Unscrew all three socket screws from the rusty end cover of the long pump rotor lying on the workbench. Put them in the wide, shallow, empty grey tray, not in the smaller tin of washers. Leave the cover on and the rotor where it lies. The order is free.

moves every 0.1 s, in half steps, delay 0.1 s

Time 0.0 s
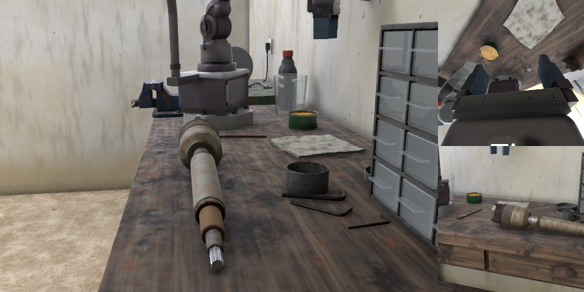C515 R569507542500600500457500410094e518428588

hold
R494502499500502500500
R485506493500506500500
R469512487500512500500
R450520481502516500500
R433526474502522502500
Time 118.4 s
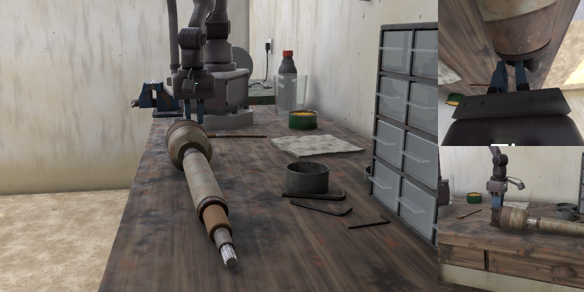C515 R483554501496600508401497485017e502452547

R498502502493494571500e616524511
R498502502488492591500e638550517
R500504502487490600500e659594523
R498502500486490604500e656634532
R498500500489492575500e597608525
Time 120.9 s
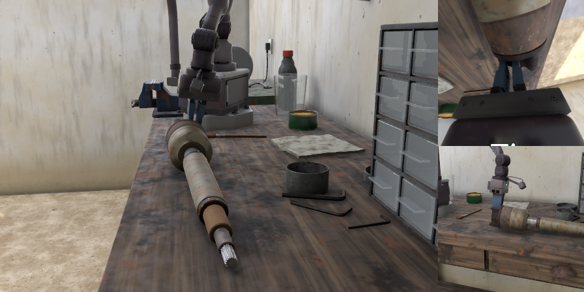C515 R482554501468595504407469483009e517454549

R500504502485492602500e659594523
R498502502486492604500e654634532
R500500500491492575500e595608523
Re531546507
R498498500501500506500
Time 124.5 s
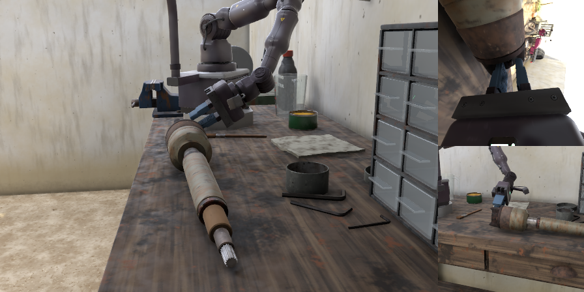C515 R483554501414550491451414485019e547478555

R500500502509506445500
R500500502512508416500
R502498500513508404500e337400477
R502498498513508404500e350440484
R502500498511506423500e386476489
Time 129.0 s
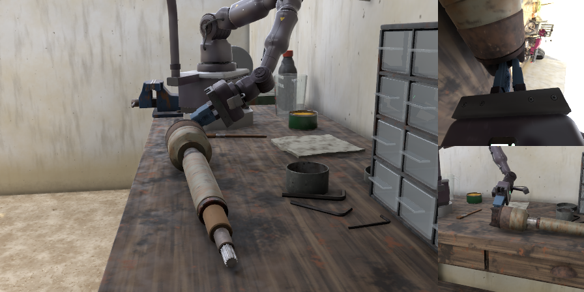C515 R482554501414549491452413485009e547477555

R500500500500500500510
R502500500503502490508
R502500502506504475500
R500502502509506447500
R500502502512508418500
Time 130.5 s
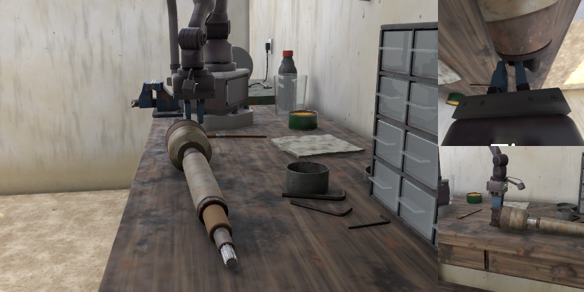C515 R483554501498600508401500484017e502452547

R500502502495498535500
R498504502494496561500e599518509
R498504502490494585500e632542514
R498506502487492600500e655580520
R498504502488490604500e661626529
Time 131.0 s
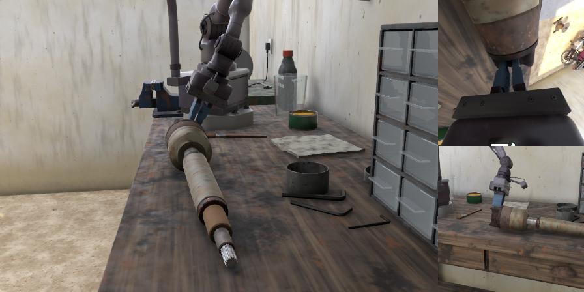C515 R483554501447585499417448483009e523456550

R498502500490492585500e615622527
R500500500494496543500e547566512
R498500500499500512500e506516499
Re498502498
hold
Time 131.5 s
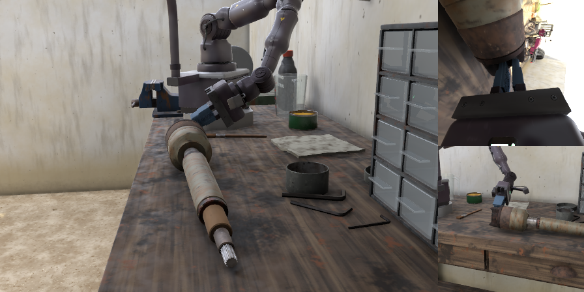C515 R483554501413549490453413486009e547477555

hold
R500500500503502486510
R502500502507504465508
R502502502512506437500
R502500502514508412500e353386472
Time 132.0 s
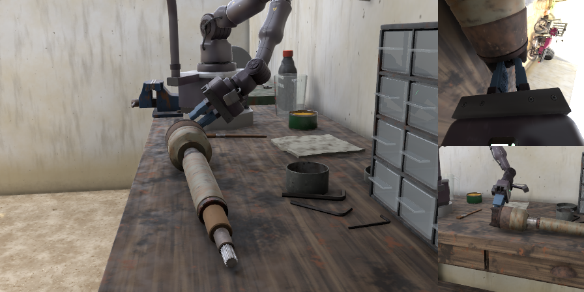C515 R483554502429571496431430483017e536465552

R500498500513510404500e337408479
R500498498513508406500e352448486
R500498496509506427500e395480490
R502500498505504451500e439498492
R502502500502500476500
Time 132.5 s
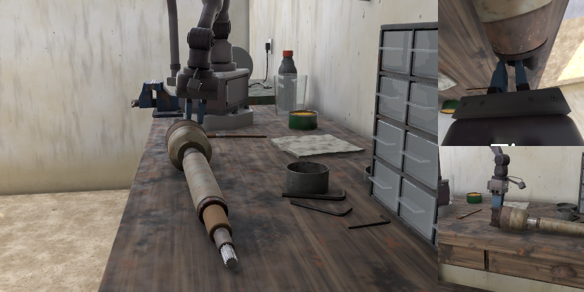C515 R483554501495600508401496485017e503452547

hold
R500502500500500500500
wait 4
R498502502
hold
hold
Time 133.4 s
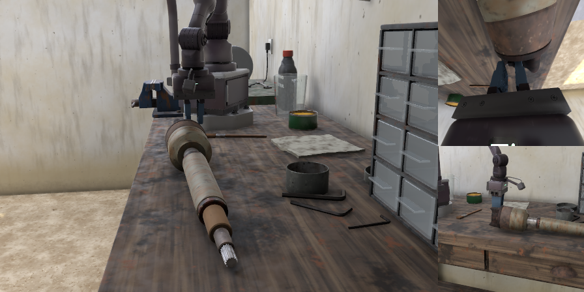C515 R483554501498600508401499484017e502452547

R500502502
hold
R500504502501500510483
R500504502499498528500
R500504504495496555500e595516509
R496504502490494581500e632536514
R498504504487492598500e653572520
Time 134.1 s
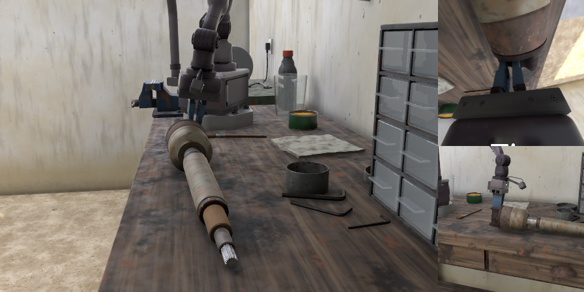C515 R483554501475597505404476483009e513453548

R498504504488492604500e663620529
R498502502489492593500e629630530
R498500500493496553500e560578517
R498500500499500516500e512524503
Re498502498
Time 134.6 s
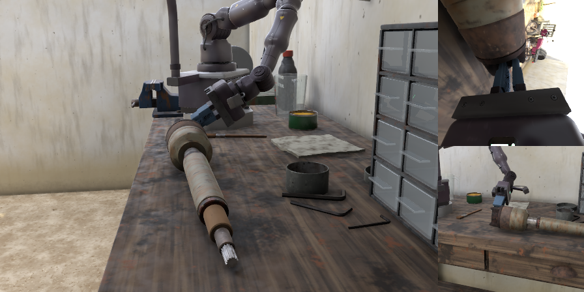C515 R483554501414549490452413486009e547478555

hold
R500500502502500496510
R500500502504502484508
R502500500507504463500
R502502500512508433500
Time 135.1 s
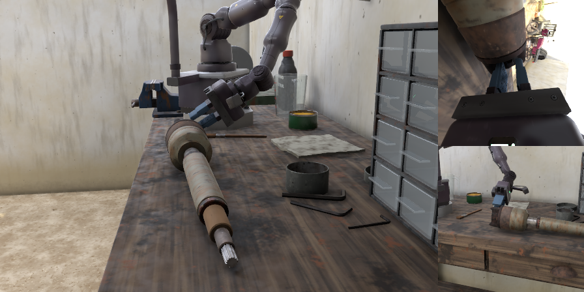C515 R483554502418557493444419484017e542471553

R502500502514508410500e345384472
R500498500513508402500e338412481
R500498498512508409500e360454487
R502498496508506431500e403484489
R502500498504502457500e445500491
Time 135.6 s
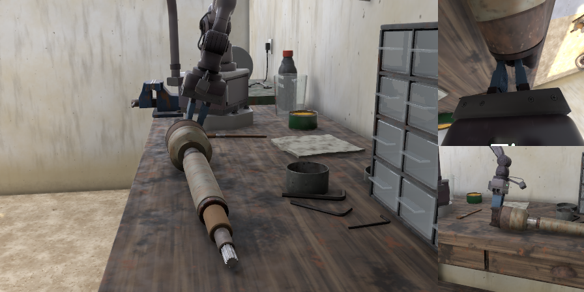C515 R483554502478597506403479484017e509452548

R500502500502500480500e477504494
Re494502499
hold
hold
R500504500498498520483
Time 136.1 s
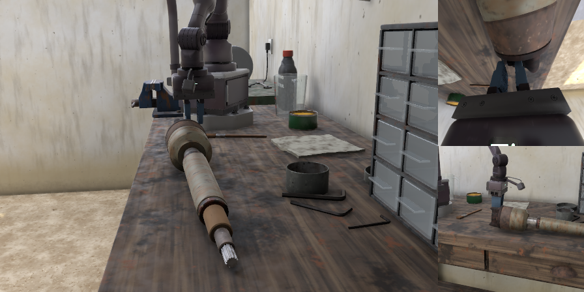C515 R483554501498600508401499485017e502452547

R498504502496496545500
R500504502492494569500e616524511
R496504502488494591500e638552517
R498504502485492602500e659594523
R498502502486490604500e649630528
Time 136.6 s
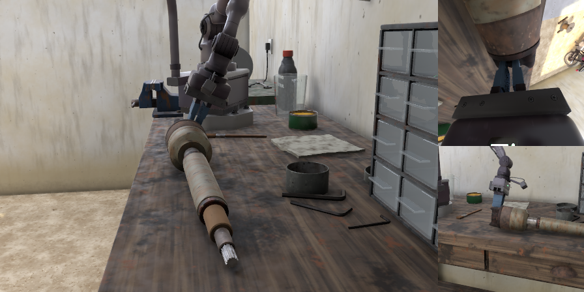C515 R483554501442582498420443483009e535464552

R500500500491494575500e588604520
R500500500497498532500
hold
hold
hold
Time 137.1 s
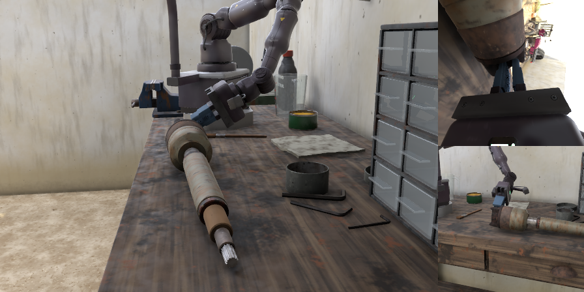C515 R483554501413549490453413486009e547477555

hold
hold
R500498500
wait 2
R500498500503502486510
R500498500507504465508
R500500502510506439500
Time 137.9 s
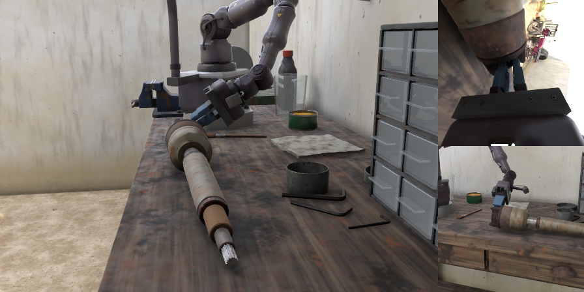C515 R483554501418556492445418485019e545475554

R502500502514508414500e353388474
R502498500515510404500e337410479
R500498498513508406500e354448485
R500500498509506427500e395480490
R502502498505504451500e437498492
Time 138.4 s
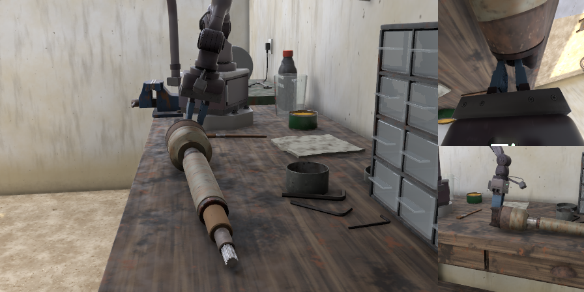C515 R483553501482598506403483484017e510452548

R502502500502502476500e473502494
hold
hold
hold
R500502502498498520483
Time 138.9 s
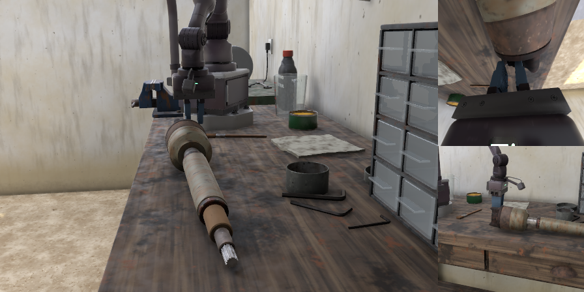C515 R483554501498600508401499485017e502452547

R498502502496496543500
R498502500492494569500e614524511
R496502500488492591500e638550515
R500504502487490602500e659592523
R500502500486490604500e653632530
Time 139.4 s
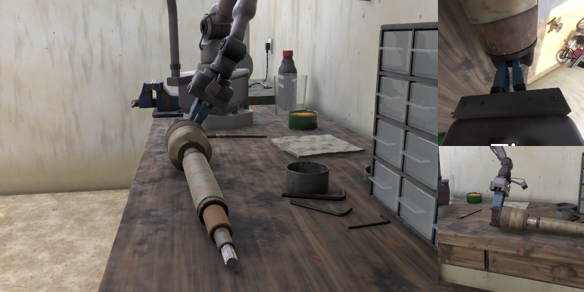C515 R482554501434575497426435483009e534463552

R500500500489494573500e597608523
R500500498497498530500e531546507
R498500498501500506500
hold
R502500500502500500510
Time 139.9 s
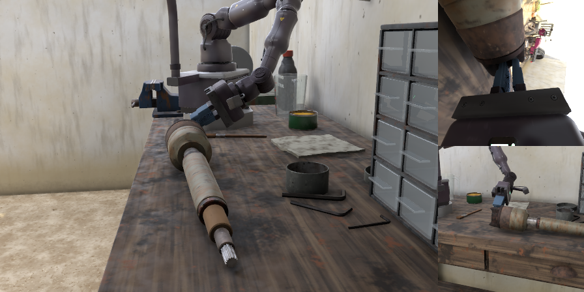C515 R482554501413549491452413486009e547477555

R502500500503500490508
R502500500506502473500
R500502502509506447500
R502500502512508418500
R502498500513508404500e339398477
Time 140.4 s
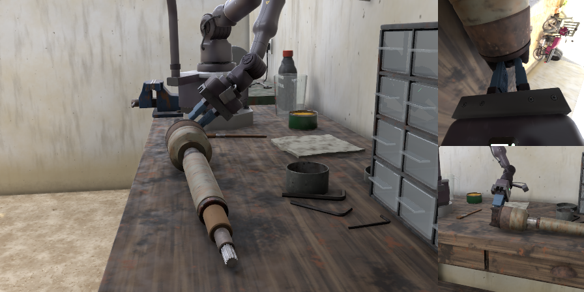C515 R483554502432573496428432483017e538467552

R500498500513508404500e348438484
R500500498511506421500e382474489
R502500498507504445500e425496491
R502502498503502470500e463502493
R500502500501500488500e488504497
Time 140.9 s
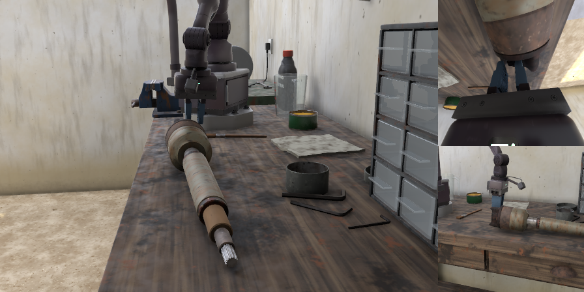C515 R483554501497600508401498485017e502452547

hold
hold
R500502502498500520483
R498502502496498545500
R500502502492494569500e614524511
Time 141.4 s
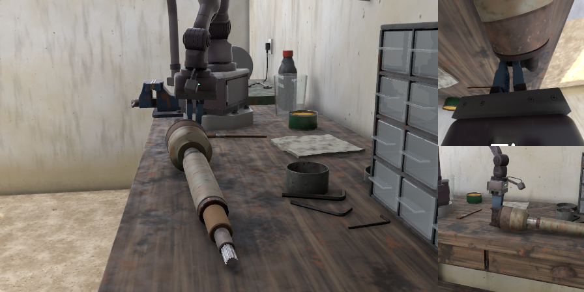C515 R483554501487599507402489484010e505452547

R498502502488492591500e636550517
R498504502487490602500e659594523
R496502500486490604500e653634530
R500500500491494575500e595606523
R502500500497498530500
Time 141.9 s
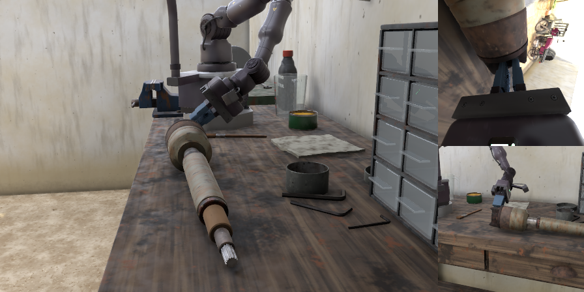C515 R483554501415551491450414485009e546476555

R498498498501500506500
hold
hold
R502500500503502486510
R504500500507504465508
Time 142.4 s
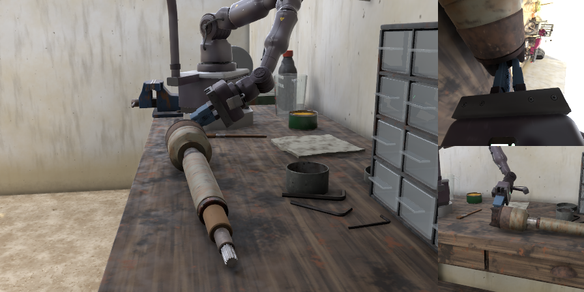C515 R482554501414550491451414485009e547477555

R502502502512506439500
R502500502514508414500e353386474
R502498500513510402500e338408481
R500498500513508406500e354446485
R500498498509504427500e395480490
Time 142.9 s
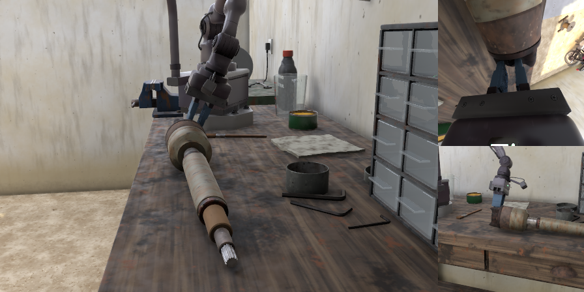C515 R483554502467594504407468483017e518454549

R502500498505502451500e439498492
R502502500502502476500
R500502500
hold
hold
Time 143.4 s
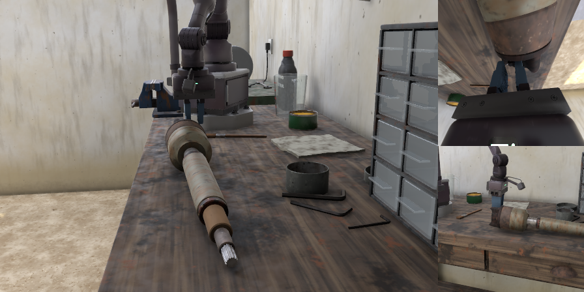C515 R483554501498600508401499485017e502452547

hold
R500502500500498520483
R498502502496496543500
R500502502490494569500e616524513
R496502502488492591500e640550517
R498504502487492602500e659594523
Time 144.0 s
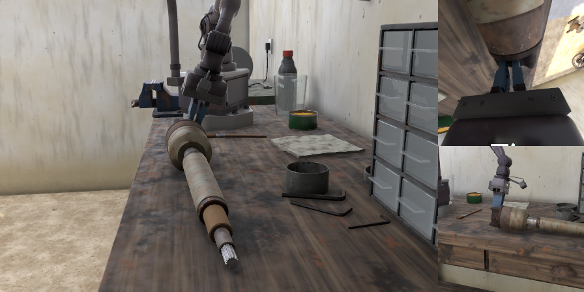C515 R483554501450587500415451483009e525457550

R498502502486492604500e653634530
R500500500491492573500e595608523
R500500500497496530500e531546507
hold
hold
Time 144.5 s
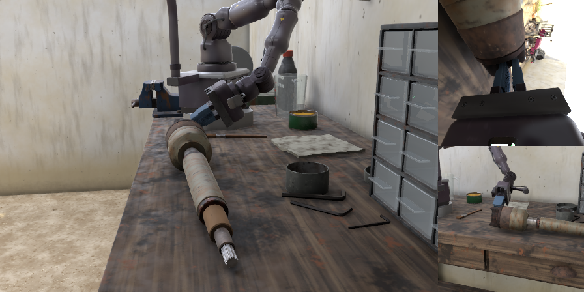C515 R483554501414549490452413486009e547477555

R502500500505502486510
R502500500507504467508
R500500502510506439500
R500500504514508412500e353384474
R500498500515510402500e337408479
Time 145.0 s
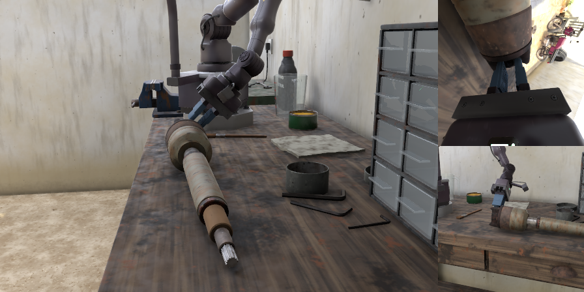C515 R483554502436577497425436483017e536465552

R500498498513508406500e352448486
R502498498509506427500e395478490
R502500498506504453500e439498492
R502502500502500476500e471504495
R500502500
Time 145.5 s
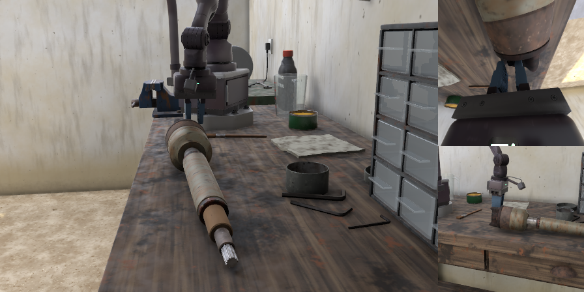C515 R483554501498600508401499484017e502452547

hold
hold
R498502500498500520483
R498502502496498545500
R500502502493494571500e614524511
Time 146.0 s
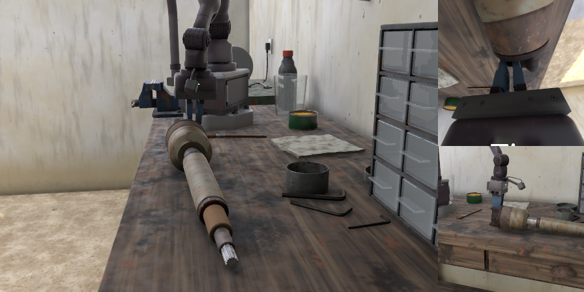C515 R483554501482598506403483484010e511453548

R498502502488492591500e638550517
R498504502485490600500e659594523
R498502502486490604500e654634532
R500500500491494575500e597608523
R498500500497498530500
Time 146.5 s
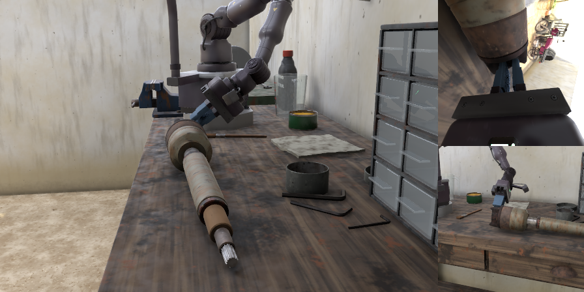C515 R483554501417554491447417485009e543472554

R498498500501500506500
R500500500
hold
R500500500502500496510
R500500500504502484508
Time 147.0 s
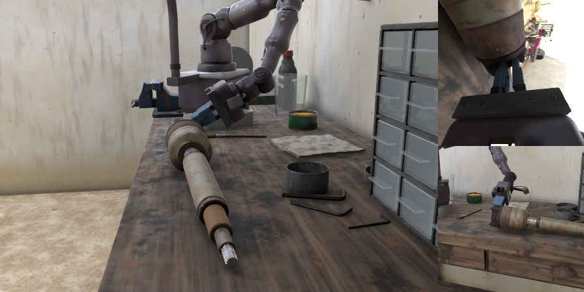C515 R483554501414550490451414485019e547477555

R500500502507504463500
R502500502512508433500
R502500502516510410500e345384472
R500498500513508402500e338414481
R500498498512508409500e360454487
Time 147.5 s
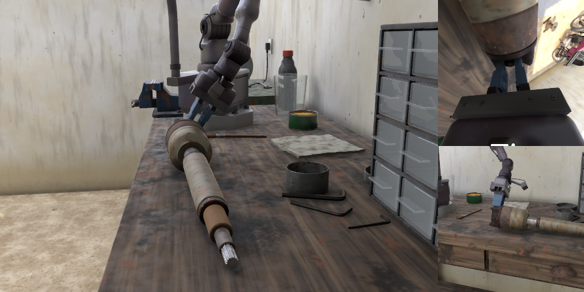C515 R483554502454589502412455483017e525458550

R502498496508506431500e405484489
R502500498504502457500e447500493
R500502500502500480500
hold
hold
